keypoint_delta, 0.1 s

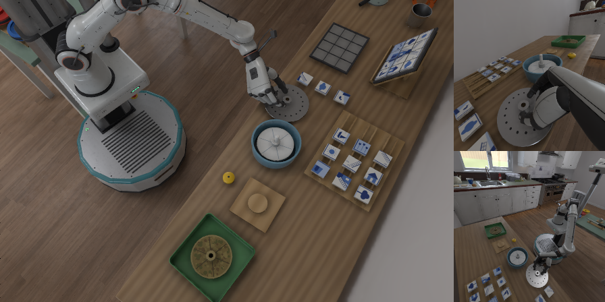R 196 1045 700, 69 72 -13, -19 0 -98, 26, tips 22 33 177, 22 100 178, 9 61 105, -14 57 94, -30 55 85. Camera 1092, -3 91 41, 100 3 0

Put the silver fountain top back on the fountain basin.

R508513498499499496501499506t500501500i500498500m499500500r499500500l501500500
